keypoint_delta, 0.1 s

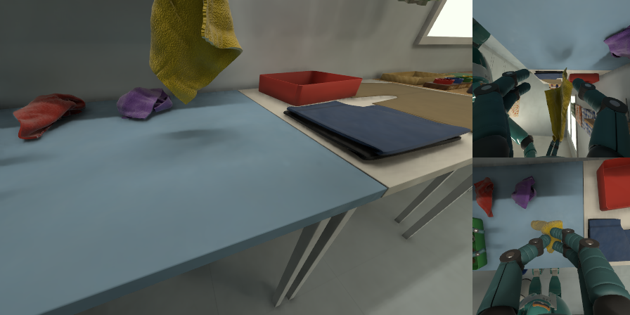R -50 -246 327, -12 92 36, 94 -1 34, 0, tips 0 -9 146, 12 6 147, -12 7 146. L -340 -14 206, 76 62 21, -25 -1 97, 66, tips 0 42 145, 12 -41 147, -12 -41 147. Base. Head -20 35. Camera 175, 0 58 81, 100 0 0

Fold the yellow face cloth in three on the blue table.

R500500500t500511495i500492496m500494497 L500500500499500504501500496t500501500i500500500m500500500 B500500500
